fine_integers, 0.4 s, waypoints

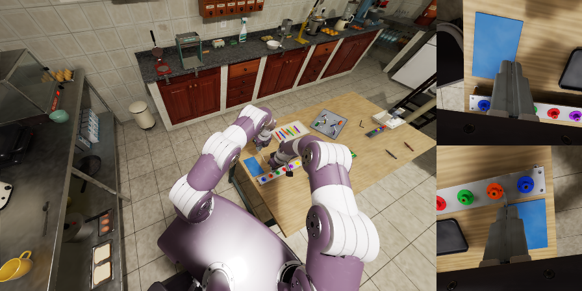R 489 18 956, 1 0 -100, -86 51 0, 0. L 570 152 955, 0 0 -100, 86 -51 0, 0. Base. Camera 5 48 1715, 47 35 -81, 60 -80 0
48936,1778,95579,-15582,27210,-22,0,56971,15235,95537,27256,15602,-54,0,0,0,0

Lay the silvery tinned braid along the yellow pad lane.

48935,1766,95595,-15588,27211,-26,0,56974,15215,95556,27249,15605,-58,0,-4956,-9754,175
